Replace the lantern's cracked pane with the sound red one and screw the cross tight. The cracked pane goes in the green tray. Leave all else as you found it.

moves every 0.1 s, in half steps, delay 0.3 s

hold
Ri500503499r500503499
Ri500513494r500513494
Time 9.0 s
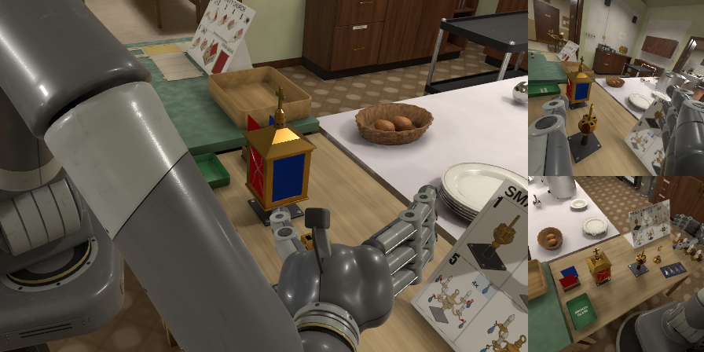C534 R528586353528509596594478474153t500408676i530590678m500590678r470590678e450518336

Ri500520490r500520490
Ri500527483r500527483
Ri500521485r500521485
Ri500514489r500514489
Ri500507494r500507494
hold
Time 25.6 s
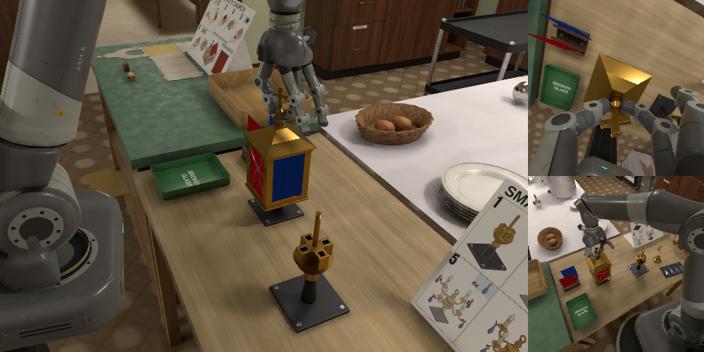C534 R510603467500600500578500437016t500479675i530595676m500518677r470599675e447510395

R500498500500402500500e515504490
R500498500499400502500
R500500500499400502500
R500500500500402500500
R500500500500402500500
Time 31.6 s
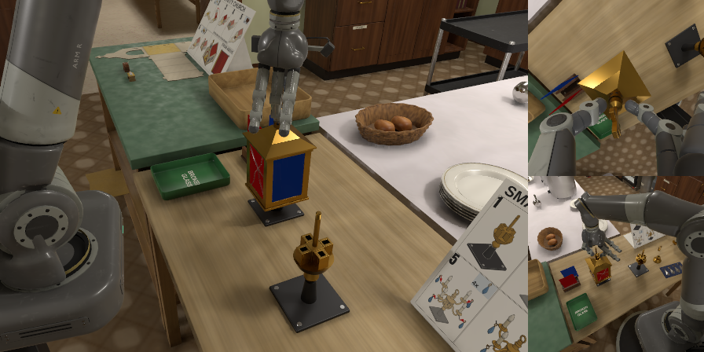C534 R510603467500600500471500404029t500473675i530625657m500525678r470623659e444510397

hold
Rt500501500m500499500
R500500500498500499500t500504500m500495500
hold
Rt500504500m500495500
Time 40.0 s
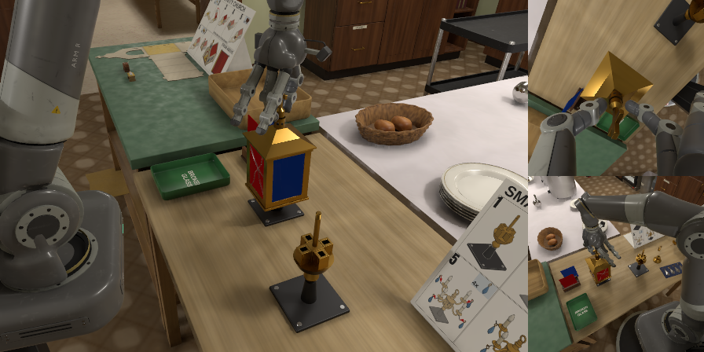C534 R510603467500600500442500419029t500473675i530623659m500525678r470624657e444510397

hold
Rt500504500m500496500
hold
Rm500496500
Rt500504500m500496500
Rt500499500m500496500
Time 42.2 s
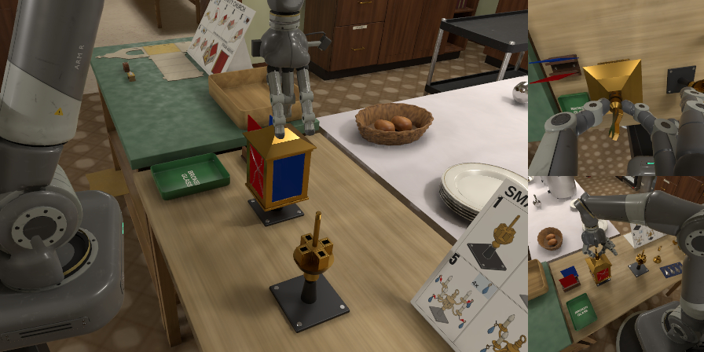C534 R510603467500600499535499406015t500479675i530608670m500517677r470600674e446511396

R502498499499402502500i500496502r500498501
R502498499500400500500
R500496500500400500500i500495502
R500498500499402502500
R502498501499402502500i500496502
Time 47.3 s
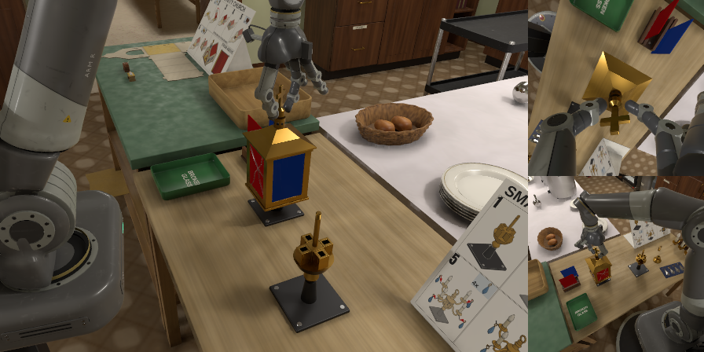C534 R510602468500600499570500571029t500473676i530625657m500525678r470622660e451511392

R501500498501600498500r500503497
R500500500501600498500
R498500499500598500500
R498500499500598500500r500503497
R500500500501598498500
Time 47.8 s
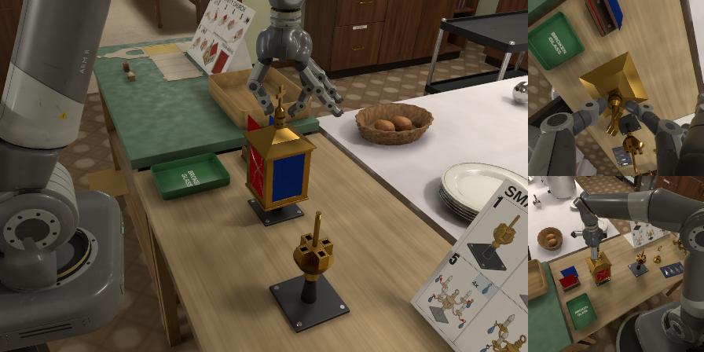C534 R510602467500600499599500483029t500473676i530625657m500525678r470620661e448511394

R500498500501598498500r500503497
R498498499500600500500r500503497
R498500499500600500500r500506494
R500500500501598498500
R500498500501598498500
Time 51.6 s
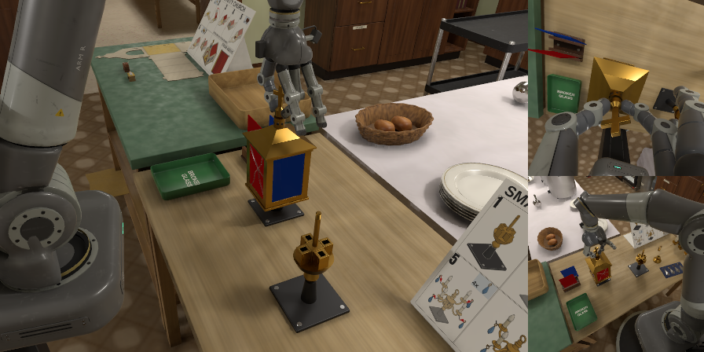C534 R510602467501600500560499420015t500479675i530600674m500517677r470604672e446510395

R500500500500404500500
R500500500500404500500i500500499r500497501
R500500500499402502500r500496501
R500500500499402502500i500499500e515504490
R500500500500402500500i500497501r500498501
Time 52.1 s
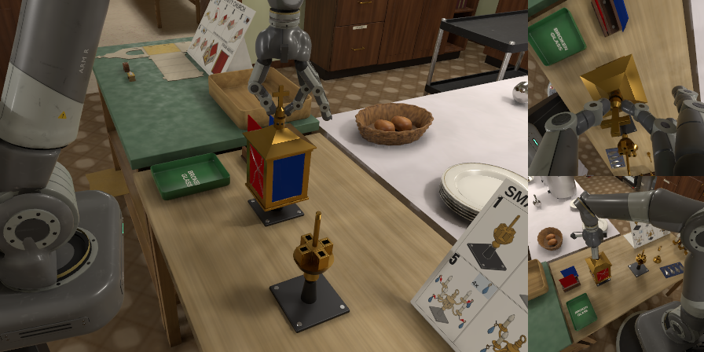C534 R510602468501600500599499510015t500479675i530598676m500518677r470598675e448511394

R500500500500402500500
R500500500500404500500
R500500500500404500500
R500500500500402500500
R500500500498402499500
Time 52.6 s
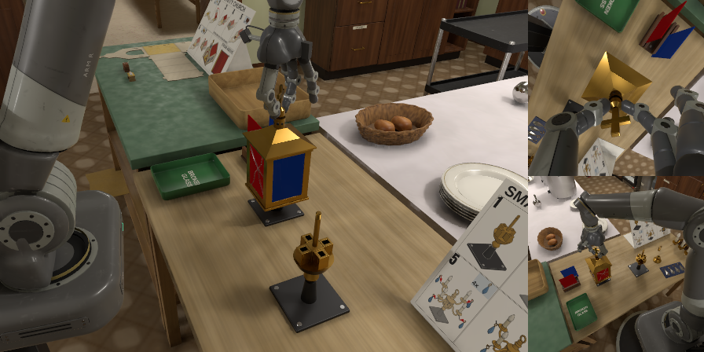C534 R510602468500600500550500587015t500479675i530595676m500518677r470595676e451511391

R500500500498402499500
R500500500499404502500
R500498500499404502500e518506487
R498498499500406500500
R498498499500414500500
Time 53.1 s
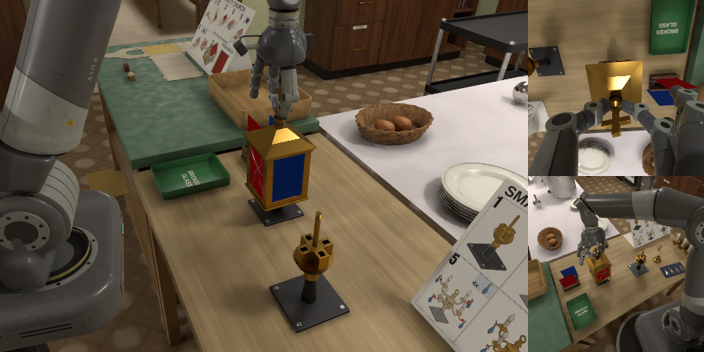C534 R510602468501600500459500591015t500479675i530595676m500518677r470594676e453512389

R500496500500428500500
R500492500500450500500
R498490499500470500500
R500494500500488500500
R500498500500498500500
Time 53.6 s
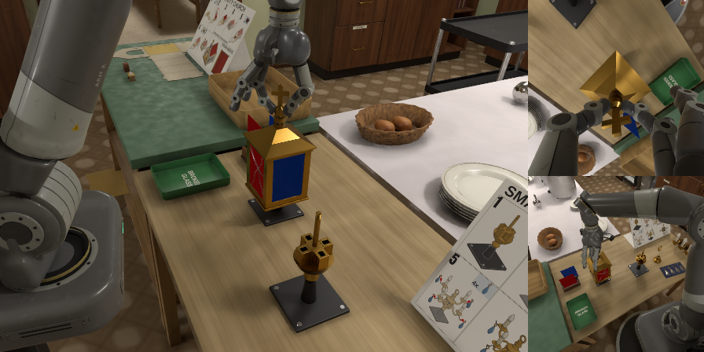C534 R510602467500600500405500530015t500479675i530595676m500518677r470594676e457513386

hold
hold
R498482493500504500500
R493466481500514500500
R479472450500536500500
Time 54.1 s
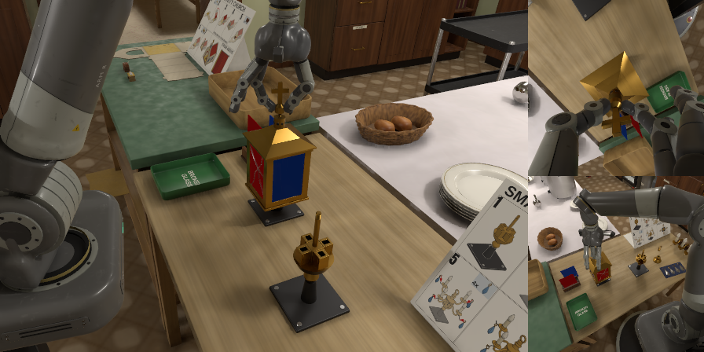C534 R510600467500600500401500517015t500479675i530595676m500518677r470594676e457513386

R467490418500556500500
R464496400500568500500
R462498393500572500500
R461500391498574501500
R457500388498576501500
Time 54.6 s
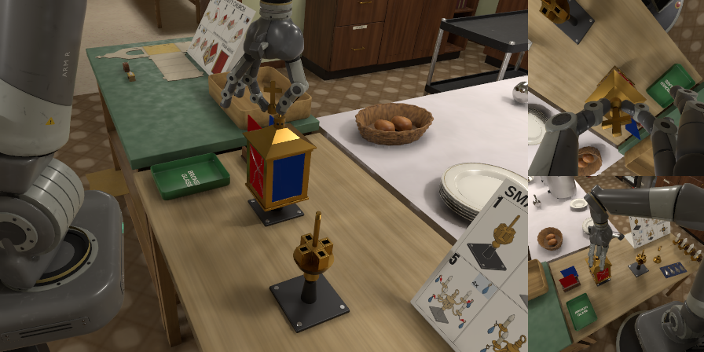C534 R504596454500600500412500548015t500479675i530595676m500518677r470594676e444508381

R457512388499578502500
R459530388499578502500
R466562403498566501500e435510523
R473594428498548501500e476506518
R486616456498530501500e522496504
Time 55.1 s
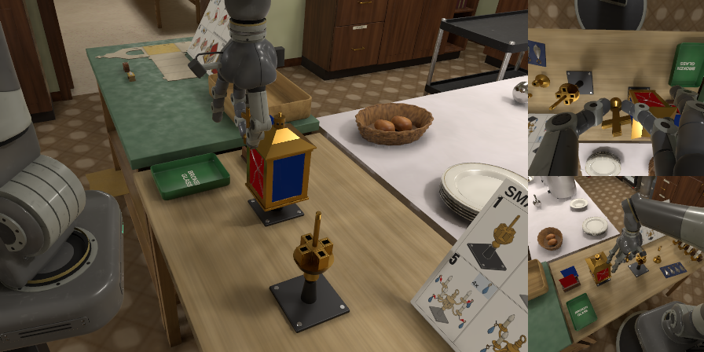C534 R494597427501600501460500592015t500480675i530595676m500518677r470594676e408504382

R493626479498512501500
R498624493500502500500
R500618500
R500612500499498498500
R501610502
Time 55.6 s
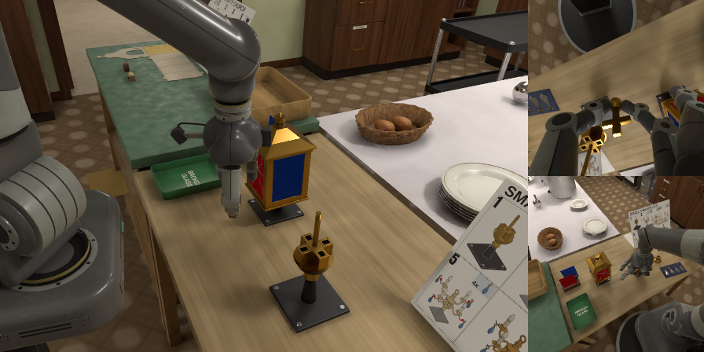C534 R488627409499600500500500600015t500480675i530595676m500518678r470594676e407504384

R503604505
R500588506502498499500
R498570506
R499548504
R499532502
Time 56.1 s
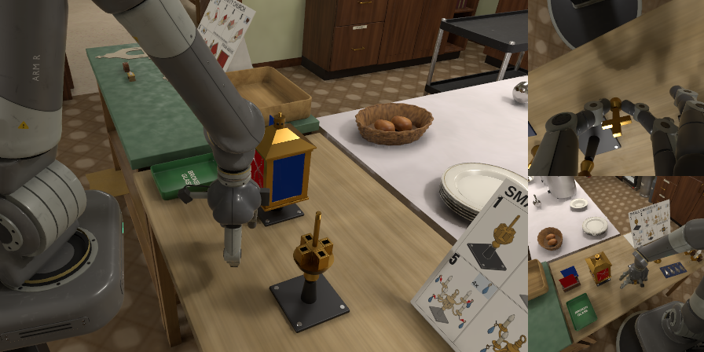C534 R488657409499600499501501600015t500480675i530595676m500518678r470594676e441506374

R501522502
R501518502
hold
R500502500
hold
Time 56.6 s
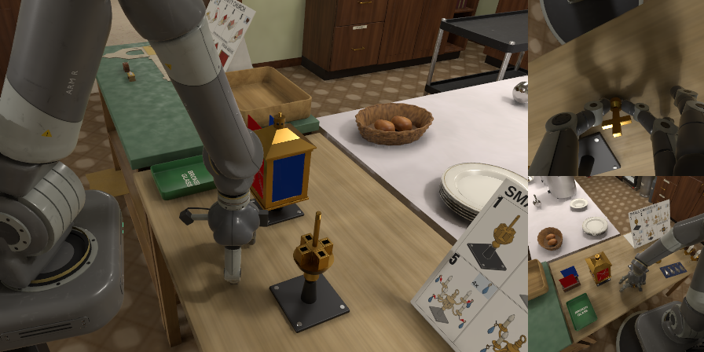C534 R488668409500600500500500600015t500480675i530595676m500518678r470594676e456511375

hold
Rt500521491m500468484
Rt500506498m500490497
Rt500499500m500501500
Rt500498500m500502500
Rt500497500m500503500
Rt500496500i500502499m500505500r500502499
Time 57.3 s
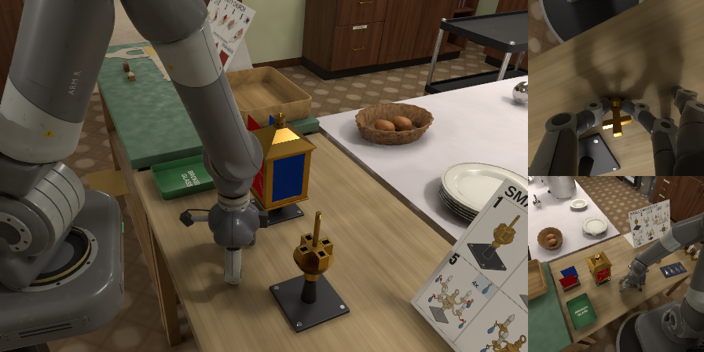C534 R488668409500600500500500600017t500479675i530595676m500519678r470594676e457512375

Rt500485500i500515492m500515500r500515492
Rt500481500i500520489m500518500r500520489
Rt500481501i500520488m500517501r500520488
Rt500485501i500515489m500512501r500515489
Ri500510492m500508501r500510492
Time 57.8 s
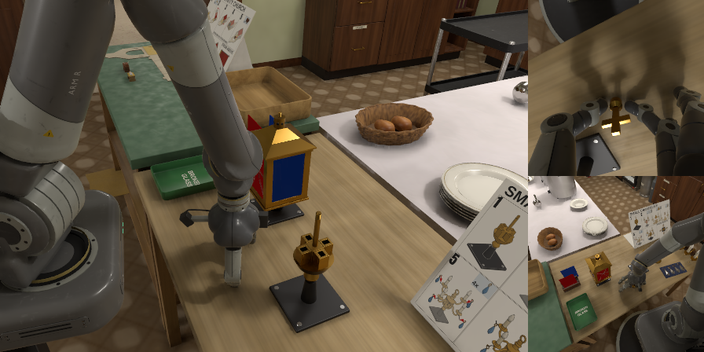C534 R488668409500600500500500600033t500471675i530603672m500528677r470603672e457512375

Rt500502500m500496500r500506495e499500510
Rt500518497i500498501m500477495r500502498e494498519
Rt500530492i500492506m500460486r500496503e491498523
Rt500534489m500457481r500492506e491498523
Rt500493503i500506495m500518506r500505496e490498522
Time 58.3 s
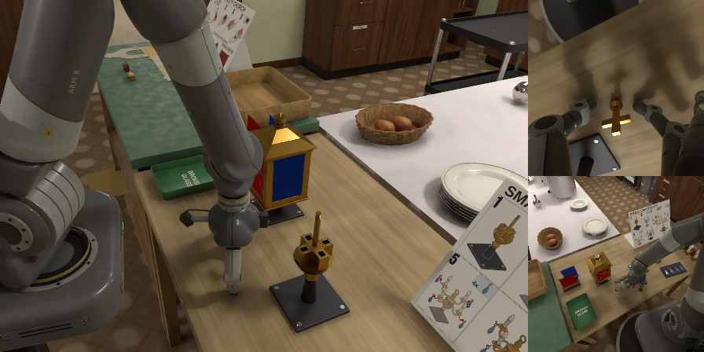C534 R488668409500600500500500600057t500457676i530623659m500537677r470622659e456512376

Rt500487504i500508494m500528509r500512489e490498520
R500504500t500485504i500507494m500533510r500513489e494500521
Rt500492502m500512503e492498521
Rt500495501i500501499m500506501e494500521
Rm500504501r500502498e494500521
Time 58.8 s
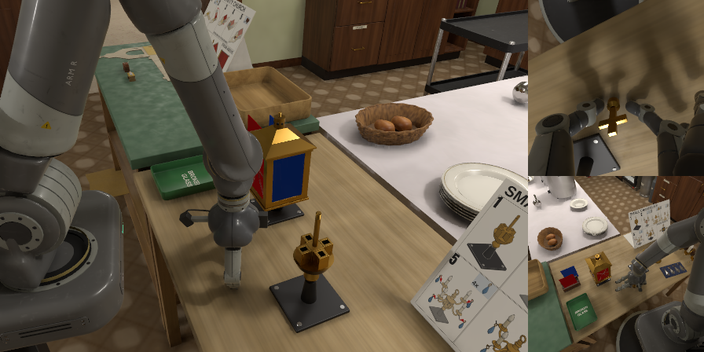C534 R488668409500600500500500600040t500468675i530623658m500530677r470620661e453511382

Re494500521
Re494502521
Rm500503501r500502498
Rr500503497e496502520
Rt500499501e493502525
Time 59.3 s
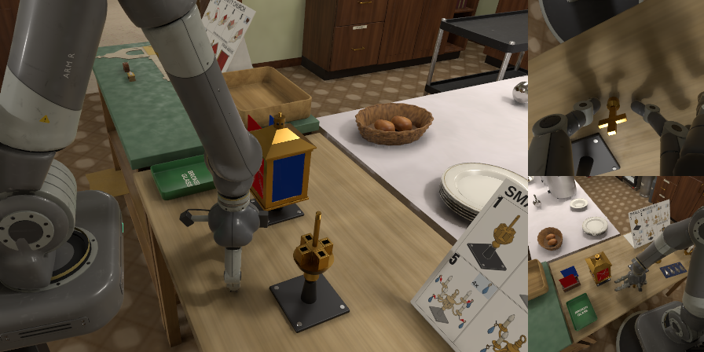C534 R488668409500600500500500600050t500462676i530625656m500535678r470623659e451510387

R500502500e491500523
R500486500
R500464500
R500432500t500502499m500498499
R500408500500502500500m500497499
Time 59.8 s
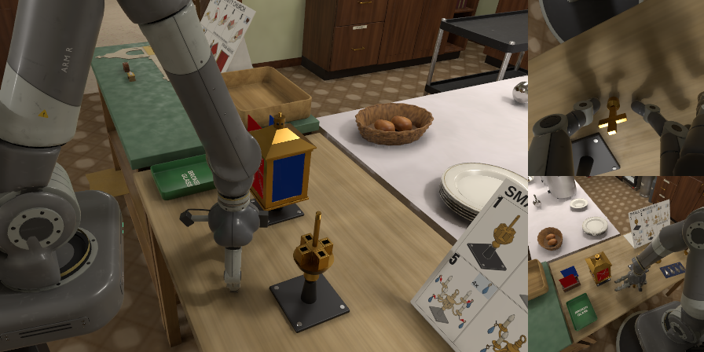C534 R488668409500600500500500600052t500462677i530625657m500537679r470622659e448510392

R501394502500516500500
R502386507502534499500
R504380509505556497500
R503378511507574498500
R503378511508580500500
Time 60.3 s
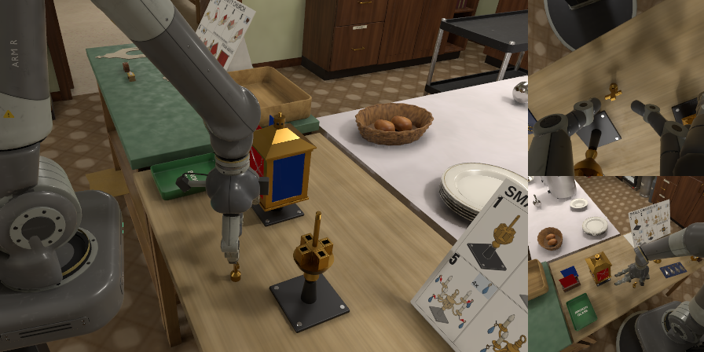C534 R488645410501600501509499600049t500463676i530625657m500535678r470622659e429504381

R505380512510580501500
R508386521510580501500
R512396531512582503500
R519414549513580504500
R526432568513580504500
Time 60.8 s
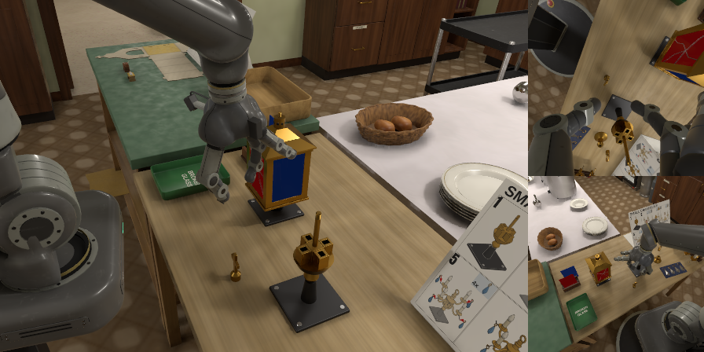C534 R489612413507600507571490570049t500463676i530625657m500535678r470622659e406504367

R533456589513576506500
R539478605515572506500
R544492615515570504500
R543498617515566504500
R543506618517564505500
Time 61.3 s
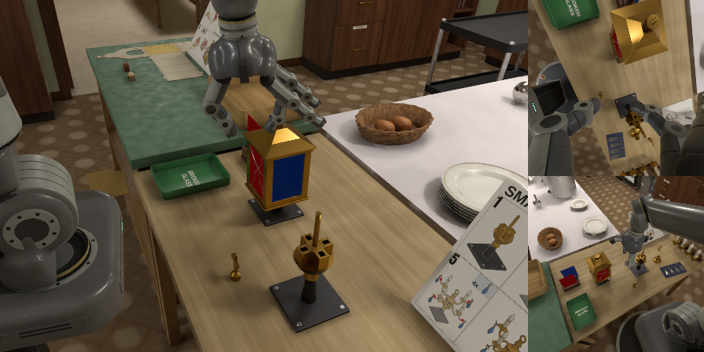C534 R496593431511599512599489501049t500463676i530625657m500535678r470622659e405504370

R543510617517564505500
R533528589514548502500
R517552551508526500500
R507556521506510500500
R502550507
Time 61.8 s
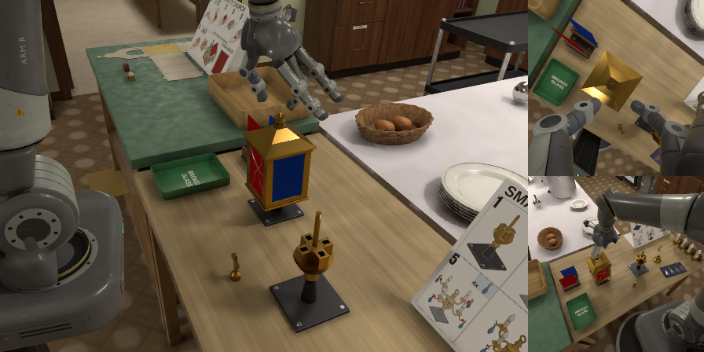C534 R508594462515597517581498442049t500463676i530625657m500535678r470622659e427504382

R500542500502500499500
R498534499
R498520499
R500508500
hold
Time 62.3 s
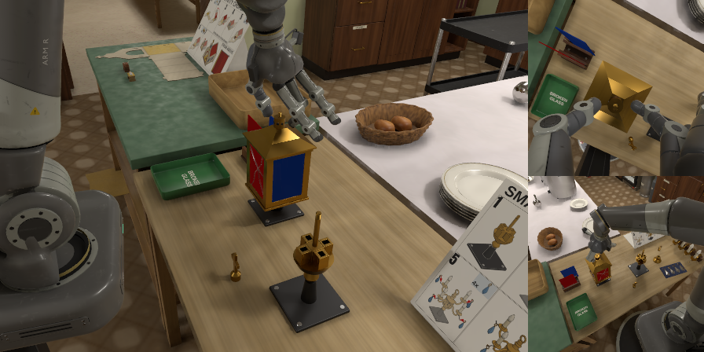C534 R510607467516597519576500436049t500463676i530625657m500535678r470622659e434506387

hold
Rt500501500m500498500r500502498
Rt500505500m500495500
hold
Rt500505500m500495500
Rt500505500m500495500
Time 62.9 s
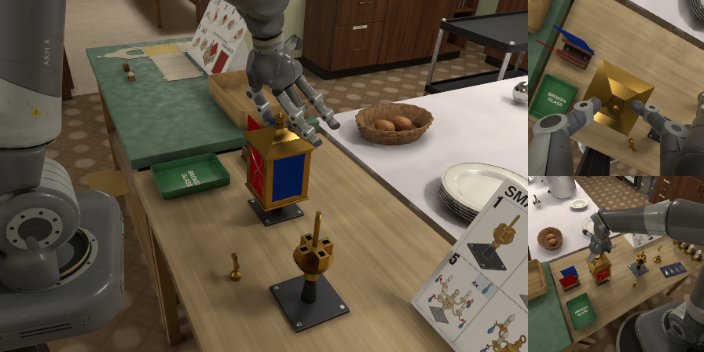C534 R510609467516597519577500436047t500464676i530625657m500534678r470622660e435506387

Rt500505500m500495500
Rt500505500m500495500
Rt500505500m500495500
Rt500505500m500495500
Rt500504500m500495500
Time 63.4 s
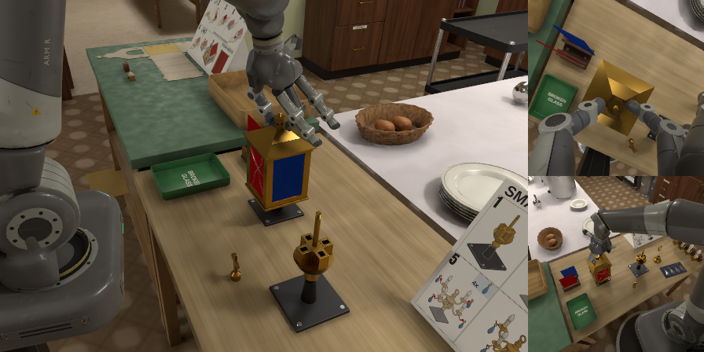C534 R510609467516597519577500436032t500471676i530625657m500526678r470621660e435506387

Rt500499500m500495500
Rt500507498i500498502m500489496r500502498
Rt500519493i500493506m500472487r500499501
Rt500530486i500493506m500459476r500496504
Rt500530486i500492506m500458476r500493506
Rt500530486i500492506m500457476r500492506
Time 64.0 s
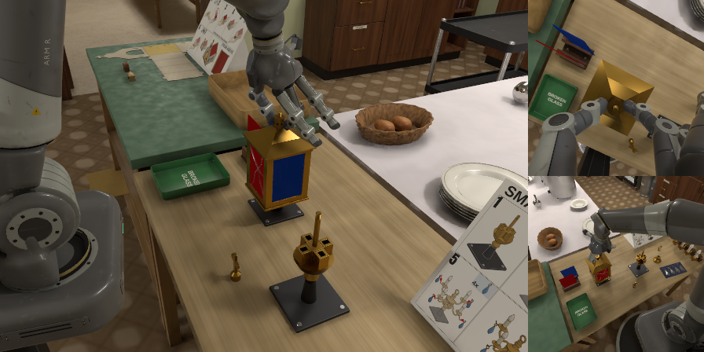C534 R510609467516597519577500436022t500475676i530624658m500520678r470621661e435506387

Ri500492506r500492506
Ri500492505r500493505
Ri500492505e491500508
Ri500492505r500498501
Ri500492505
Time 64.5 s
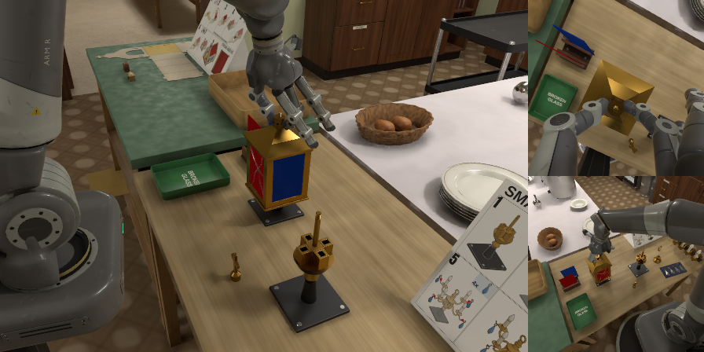C534 R510609467516597519577500436019t500477675i530612667m500520677r470611668e435506387

Ri500492504r500499500e494500507
R501490498r500497502
R500476500i500496502r500495503
R501458498i500497501r500495503
R500444500i500497501r500498501
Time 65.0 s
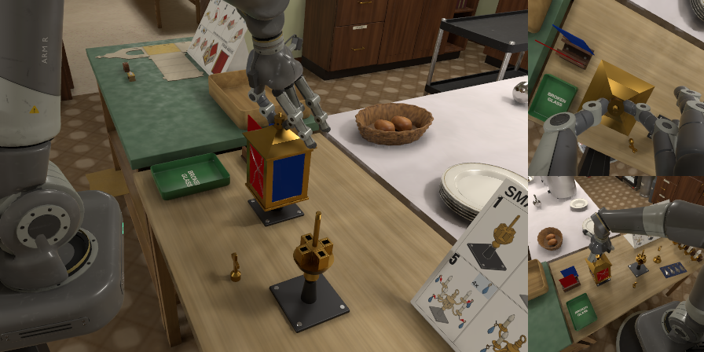C534 R510609467516597519577500436019t500477675i530599674m500520677r470607671e433506389

R498432499m500457475r500499501
R500420500
R492416498
R479418494r500503498
R444442484
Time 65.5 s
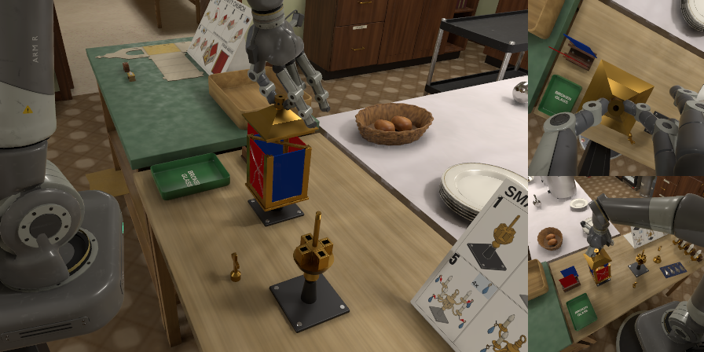C534 R510595467516597519577500436019t500478675i530594676m500520677r470603673e430505387

R404474470
R380498461r500500499
R376512460e426502425
R391540467r500497502
R408574471r500494503
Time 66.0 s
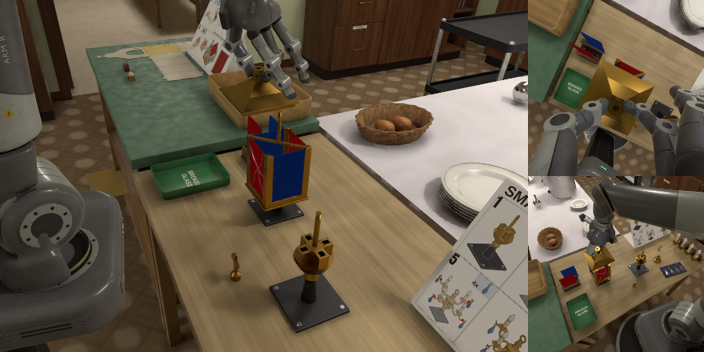C534 R494580462517597520577500436019t500478675i530594676m500520677r470605672e419503378

R435602479
R462618487r500498501
R483626493r500497501
R495630496
R499628498
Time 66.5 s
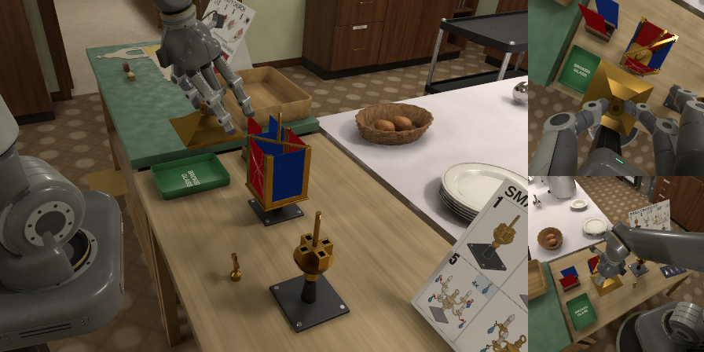C534 R469599454517597519577500436019t500478675i530594676m500520677r470598675e404505363

R501628498r500498501
R501620498
R500610500
R500586500
R500558500
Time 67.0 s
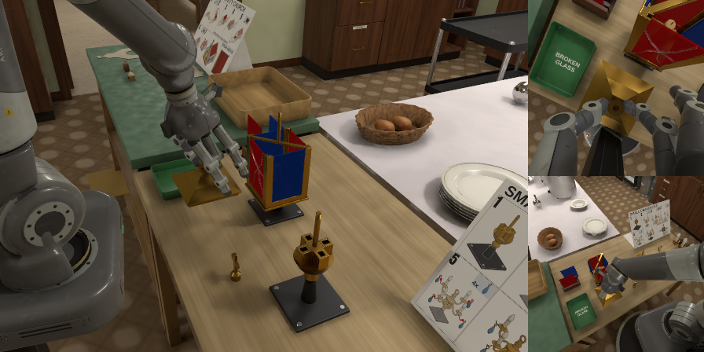C534 R468635454516597519577500436019t500478675i530594676m500520677r470595676e415503376

R500538500
R500526500
R501520498
R501518498
R500514500
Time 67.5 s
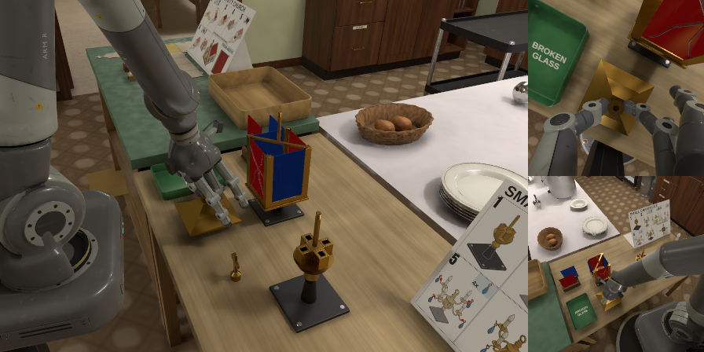C534 R468653454516597519577500436019t500478675i530594676m500520677r470595677e429505390

hold
hold
R500502500
hold
hold
